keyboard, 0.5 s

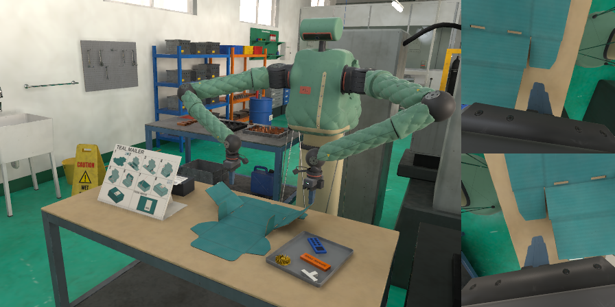R 18 659 1687, -1 100 0, -45 0 -89, 0. L 380 658 1455, 0 100 0, 62 0 78, 0. Base. Camera 745, 1 29 96, 100 -2 0

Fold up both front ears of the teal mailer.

R> d4 f54 s2 L> f55 w2
